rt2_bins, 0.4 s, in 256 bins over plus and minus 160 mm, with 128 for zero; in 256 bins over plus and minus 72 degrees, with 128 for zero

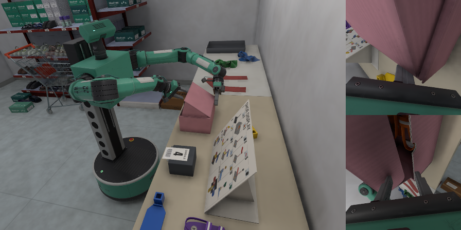R 562 89 928, 54 61 -58, -66 -11 -74, 50. L 746 147 863, 13 -70 -71, -12 70 -71, 0. Base. Camera 1031 -920 1524, -41 73 -55, 90 43 -9

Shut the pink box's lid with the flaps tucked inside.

0 109 125 100 127 130 128 139 128 128 128 128 128 128 255 128 128 128
